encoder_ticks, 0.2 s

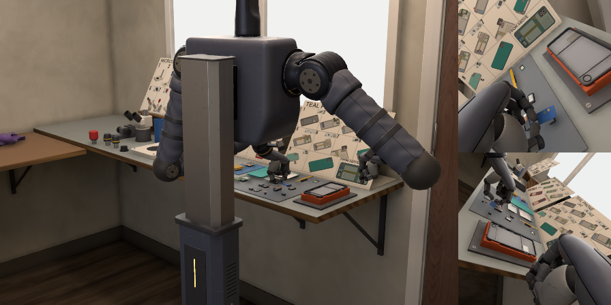R joints 9 51 -30 111 86 -44 -48, 437 -155 923, 13 30 -94, 39 86 33, 0, tips 21 44 80, 18 47 124, 6 43 74, -10 40 66, -22 39 60. L joints -15 13 -21 127 -6 -72 19, 384 137 868, 2 0 -100, -99 11 -2, 0, tips 17 -36 106, 19 -54 108, 6 -44 67, -10 -41 59, -22 -41 53. Torso joints 801. Base. Camera -1154 -1012 1479, 72 65 -25, 67 -75 -1
2150,2626,1706,3308,3023,1547,1505,0,21,44,80,18,47,124,6,43,74,-10,40,66,-22,39,60,1878,2191,1812,3489,1976,1232,2266,0,17,-36,106,19,-54,108,6,-44,67,-10,-41,59,-22,-41,53,801,0,0,2048

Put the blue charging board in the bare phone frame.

2150,2626,1706,3308,3023,1546,1505,0,21,44,80,18,48,124,6,43,74,-10,40,66,-22,39,60,1967,2180,1648,3439,1882,1173,2414,0,18,-39,105,19,-51,107,6,-44,67,-10,-41,60,-21,-41,54,800,0,0,2048
